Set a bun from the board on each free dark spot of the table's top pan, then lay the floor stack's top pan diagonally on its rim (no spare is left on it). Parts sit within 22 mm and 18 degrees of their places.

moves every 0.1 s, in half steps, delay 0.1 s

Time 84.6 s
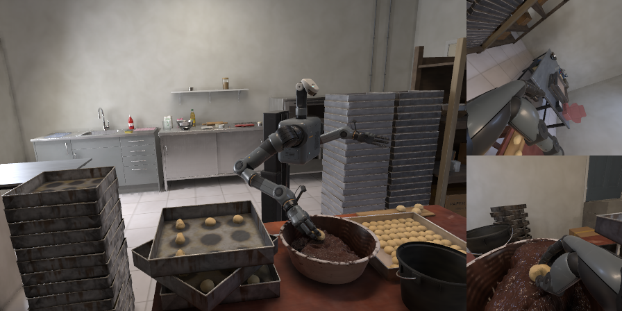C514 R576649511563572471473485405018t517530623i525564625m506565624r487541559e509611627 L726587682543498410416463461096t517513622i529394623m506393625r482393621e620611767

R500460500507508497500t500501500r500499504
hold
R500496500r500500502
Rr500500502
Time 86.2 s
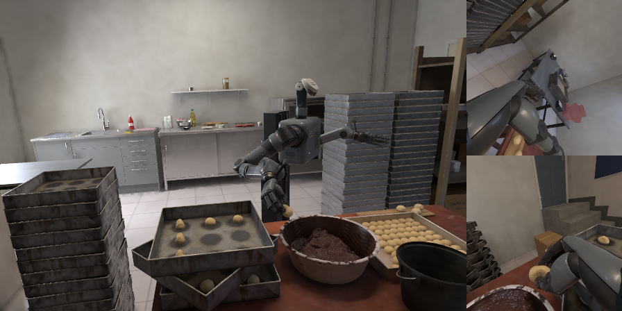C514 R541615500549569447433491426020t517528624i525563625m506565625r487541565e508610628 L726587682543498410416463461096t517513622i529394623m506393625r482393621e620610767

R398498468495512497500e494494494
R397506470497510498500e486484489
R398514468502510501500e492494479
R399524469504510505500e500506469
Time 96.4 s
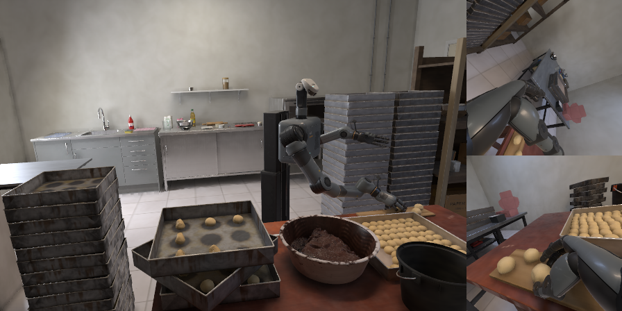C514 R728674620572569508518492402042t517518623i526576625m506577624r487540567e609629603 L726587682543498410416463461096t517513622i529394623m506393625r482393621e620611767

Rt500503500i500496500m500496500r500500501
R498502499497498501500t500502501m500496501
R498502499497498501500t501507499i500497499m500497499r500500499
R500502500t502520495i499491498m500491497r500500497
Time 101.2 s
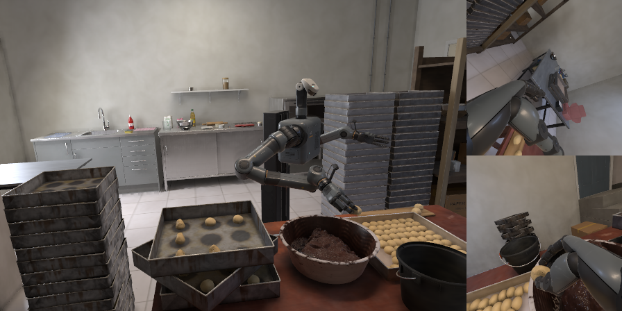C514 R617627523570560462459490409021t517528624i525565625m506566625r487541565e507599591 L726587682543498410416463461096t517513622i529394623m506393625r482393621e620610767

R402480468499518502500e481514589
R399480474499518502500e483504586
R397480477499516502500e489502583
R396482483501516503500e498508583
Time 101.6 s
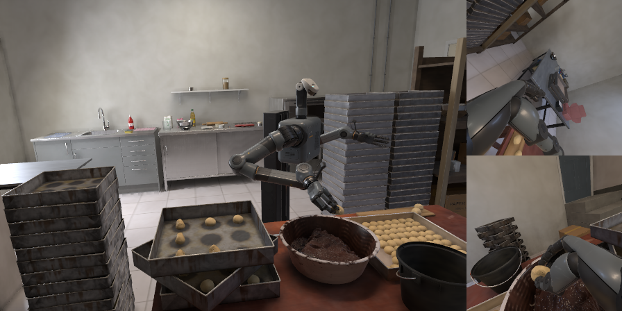C514 R593622514564561453447490416021t517528624i525565625m506566625r487541565e502599609 L726587682543498410416463461096t517513622i529394623m506393625r482393621e620610767

R393484487501518503500e510520583
R397484489501516503500e519526577
R397484489502516504500e525530567
R396486490502516504500e529530555
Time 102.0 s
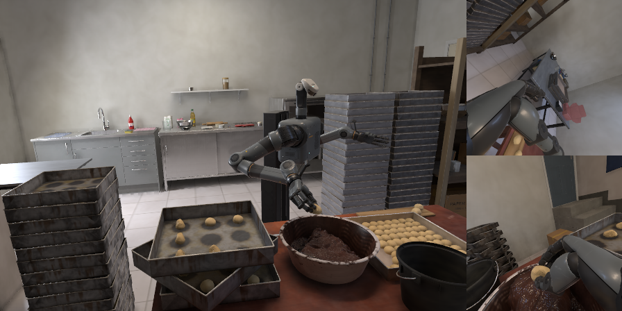C514 R570619511557563447438490422021t517528624i525565625m506566625r487541565e503601626 L726587682543498410416463461096t517513622i529394623m506393625r482393621e620611767

R393488491502516504500e530528547
R394488494504516505500e529528534
R393486495504516505500e528530524
R394488496504514505500e527530514
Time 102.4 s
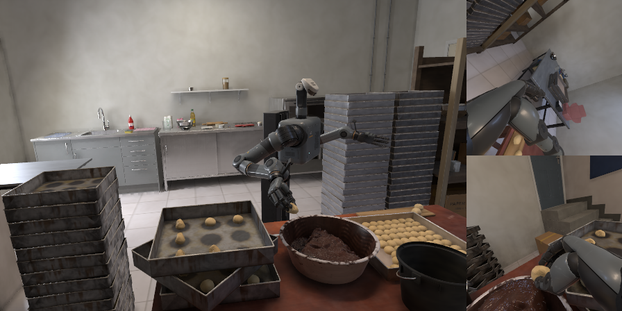C514 R549616509550565443431490428021t517528624i525564625m506566625r487541565e509607637 L726587682543498410416463461096t517513622i529394623m506393625r482393621e620610767

R393490498507514504500e517520506
R394490501507514504500e512512500
R392490500506514506500e509512494
R392496500506514506500e507512488
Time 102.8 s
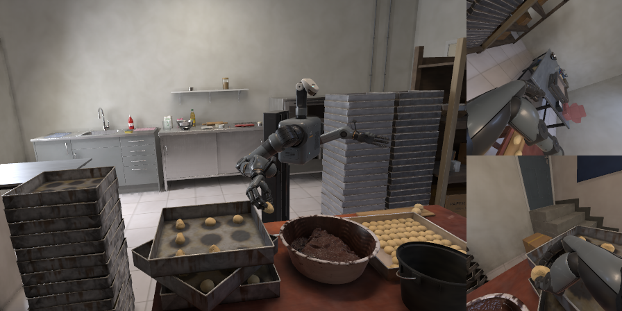C514 R526614508543569441424492435021t517528624i525564625m506566625r487541565e512611639 L726587682543498410416463461096t517513622i529394623m506393625r482393621e620610767

R394502501506514506500e508518484
R397514500507512504500e502510485
R397528500505512503500e495498490
R401542501502512504500
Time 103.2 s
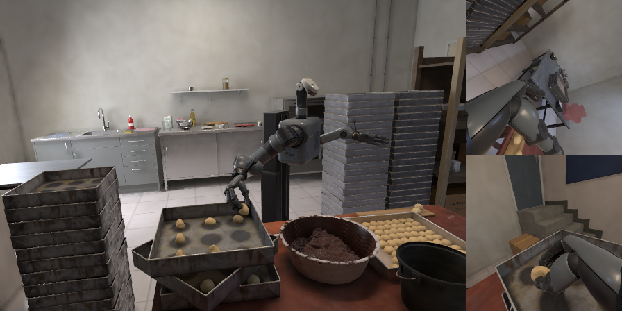C514 R502614508534573441419492442021t517528624i525564625m506566625r487541565e513614636 L726587682543498410416463461096t517513622i529394623m506393625r482393621e620611767

R407554502502512504500
R416560500503512502500
R423564500503510502500
R441564501502508501500
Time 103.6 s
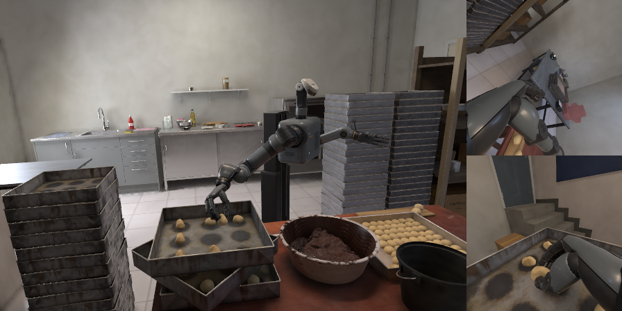C514 R479626509528576441414492449021t517528624i525564625m506566625r487541565e513613634 L726587682543498410416463461096t517513622i529394623m506393625r482393621e620611767

R460560501500506500500
R478550501
R493538500
R500522500
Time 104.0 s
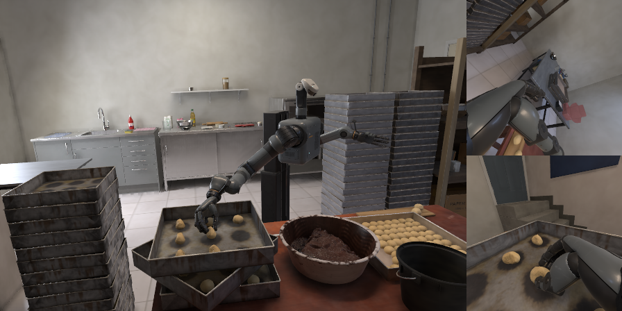C514 R469638509526576441412493453021t517528624i525564625m506566625r487541565e514616632 L726587682543498410416463461096t517513622i529394623m506393625r482393621e620611767

hold
R500502500
hold
hold
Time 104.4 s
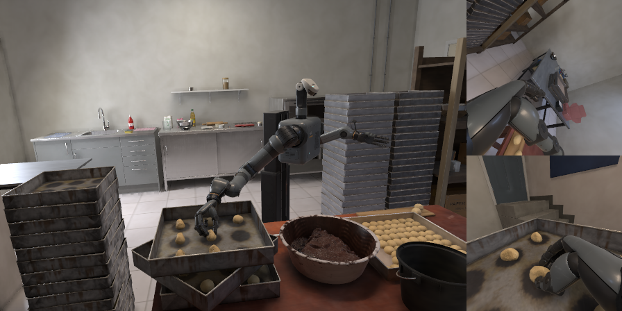C514 R469641509525576440412492453021t517528624i525564625m506566625r487541565e515617632 L726587682543498410416463461096t517513622i529394623m506393625r482393621e620611767

Rt500496500i501506500m500505500
R500498500t500485501i502516501m500515501r500500501
Rt500478500i502522500m500521500
R500496500t500482499i502518499
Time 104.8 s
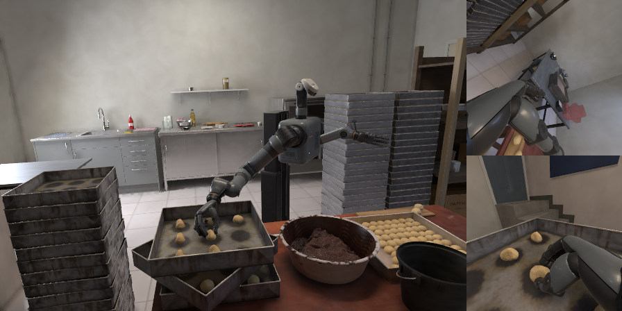C514 R469642509525576441412493453026t517526624i525568625m506569625r487541566e515617632 L726587682543498410416463461096t517513622i529394623m506393625r482393621e620611767

R500494500m500509499
R503488499i500503500
R508464498t500498500
R521438496500498500500
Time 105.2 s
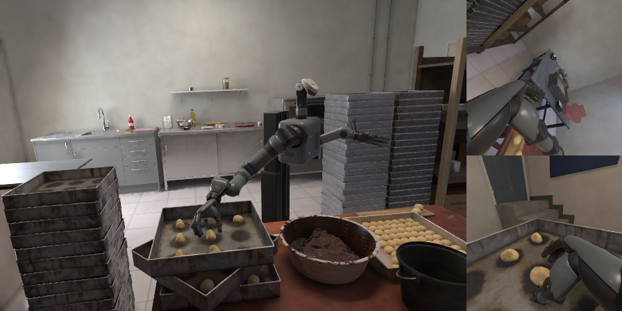C514 R469640509525576441412493453067t517505623i527589624m506589625r487541566e515616632 L726587682543498410416463461096t517513622i529394623m506393625r482393621e620611767

R545428492500494500500e484480507
R569428486497490501500e488484504
R583434483498488499500
R588440483498488499500
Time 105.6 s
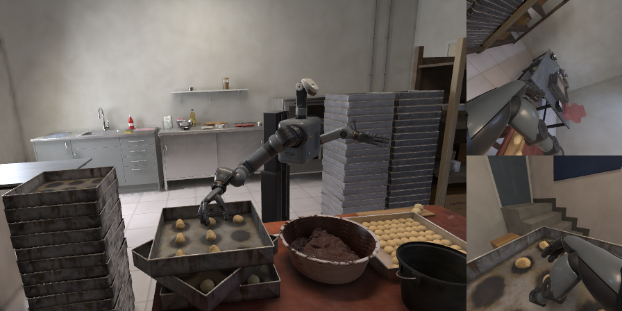C514 R476628507527576441413492451068t517504624i527589625m506589625r487541566e512613633 L726587682543498410416463461096t517513622i529394623m506393625r482393621e620611767

R591448481497488498500
R596458481495488497500
R601468480495486497500
R602478478493486496500e507512481
